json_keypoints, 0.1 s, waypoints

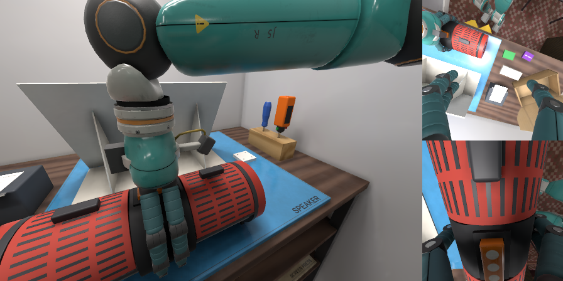R 369 34 879, -1 2 -100, -95 -30 0, 104, tips 0 -61 146, 12 60 146, -12 60 147. L 341 246 1123, 0 0 -100, -56 83 0, 121, tips 0 70 145, 12 -68 146, -12 -68 146. Base. Head -9 23. Camera 200 -15 1078, 91 -15 -39, -16 -99 0
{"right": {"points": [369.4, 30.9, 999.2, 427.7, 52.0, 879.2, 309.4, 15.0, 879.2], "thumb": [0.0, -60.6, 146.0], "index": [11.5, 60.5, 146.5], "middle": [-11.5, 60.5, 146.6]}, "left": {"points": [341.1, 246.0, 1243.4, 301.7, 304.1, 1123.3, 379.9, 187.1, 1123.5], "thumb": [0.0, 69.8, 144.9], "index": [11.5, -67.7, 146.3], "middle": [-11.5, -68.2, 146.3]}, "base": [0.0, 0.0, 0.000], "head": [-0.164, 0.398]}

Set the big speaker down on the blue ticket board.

{"right": {"points": [369.5, 30.7, 998.2, 420.6, 49.8, 878.2, 316.5, 17.2, 878.2], "thumb": [0.0, -23.4, 144.7], "index": [11.5, 28.3, 146.5], "middle": [-11.5, 28.4, 146.7]}, "left": {"points": [340.6, 246.8, 1243.8, 301.2, 303.8, 1123.2, 379.2, 186.7, 1124.4], "thumb": [0.0, 70.2, 144.9], "index": [11.5, -69.1, 146.2], "middle": [-11.5, -68.8, 146.5]}, "head": [-0.164, 0.395]}
